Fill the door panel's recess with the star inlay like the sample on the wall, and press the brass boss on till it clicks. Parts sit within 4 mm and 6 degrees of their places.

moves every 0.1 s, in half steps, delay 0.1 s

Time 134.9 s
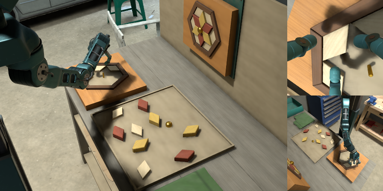C538 R426751646494595530550528418061t500461652i534519652m467519652e416714553

R587480462513466436500
R589474458511464430500
R585468456509464430500
R580462453506464429500
R575458449503464429500
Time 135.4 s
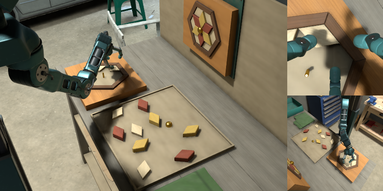C538 R449744637536582544580497440061t500461652i534519652m467519652e418723544

R569454446500462429500
R560450443496462430500
R552450439493462429500
R543452435489462430500
R535456434485462433500
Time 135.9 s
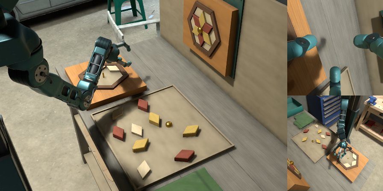C538 R465731622561552560577445469061t500461652i534519652m467519652e418730533

R527458433481462434500
R520464431477460434500
R514472430472460435500
R510482431468460439500
R504492434463460443500
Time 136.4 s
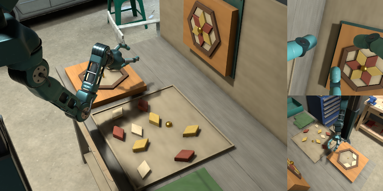C538 R471722605559529575538408506061t500461652i534519652m467519652e417735523

R502500435458458446500
R503508436456458448500
R506514437455458449500
R509522437451458454500
R512530437447458458500
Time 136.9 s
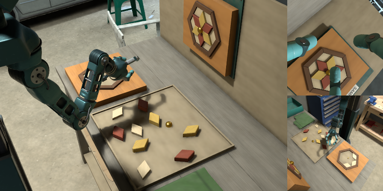C538 R472723588544535583484412545061t500461652i534519652m467519652e416738516

R514542433442458464500
R514552428437460471500
R515558422433460479500
R516560416432460485500
R514558408431460493500
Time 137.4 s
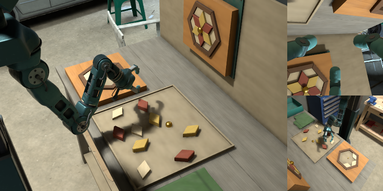C538 R475736569527567569443454568061t500461652i534519652m467519652e417739512

R511558400430462499500
R509550394430462504500
R506546391429464510500
R503540394434466513500
R502540405442470517500
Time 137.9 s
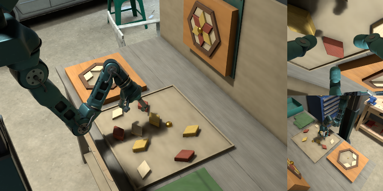C538 R477750541509597523421492561061t500461652i534519652m467519652e420739510

R501542433461480512500
R501540466479488506500
R500526490
R499510498
hold
